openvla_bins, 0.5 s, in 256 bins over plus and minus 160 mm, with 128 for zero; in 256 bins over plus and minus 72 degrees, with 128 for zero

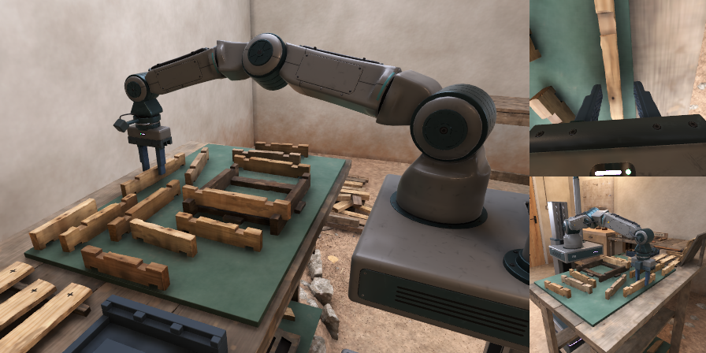R -309 -22 1008, 0 92 39, -92 -15 37, 44. Base. Camera 423, -2 -92 -40

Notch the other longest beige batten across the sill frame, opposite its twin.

128 129 128 128 128 128 0 128 128 128
